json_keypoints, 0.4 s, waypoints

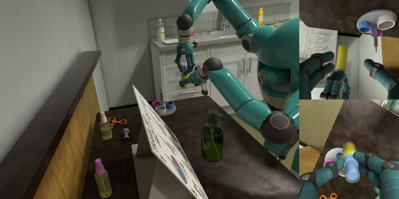R 420 -287 209, 1 -12 -99, -44 89 -11, 14, tips 0 -15 144, 12 15 145, -12 17 146. L 436 -189 174, 4 -85 -53, 100 5 0, 52, tips 0 35 146, 12 -34 146, -12 -34 147. Base. Camera 810 719 527, -18 -90 -39, -97 23 -11
{"right": {"points": [419.7, -272.3, 328.2, 427.9, -301.8, 210.9, 412.9, -271.8, 207.2], "thumb": [0.0, -15.1, 143.5], "index": [11.5, 14.8, 145.5], "middle": [-11.5, 16.7, 145.7]}, "left": {"points": [430.3, -87.0, 236.8, 471.4, -187.1, 173.7, 399.6, -190.7, 173.6], "thumb": [0.0, 35.1, 145.7], "index": [11.5, -33.9, 146.4], "middle": [-11.5, -33.9, 146.7]}, "base": [0.0, 0.0, 0.000]}

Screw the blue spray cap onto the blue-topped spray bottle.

{"right": {"points": [419.4, -273.4, 328.5, 425.1, -295.8, 210.3, 416.2, -277.7, 208.2], "thumb": [0.0, 12.3, 127.9], "index": [11.5, -7.1, 135.5], "middle": [-11.5, -8.4, 133.8]}, "left": {"points": [431.1, -86.8, 237.3, 471.7, -187.1, 174.2, 399.9, -190.7, 174.7], "thumb": [0.0, 35.0, 145.8], "index": [11.5, -34.2, 146.4], "middle": [-11.5, -34.1, 146.7]}, "base": [2.5, -3.0, -0.048]}
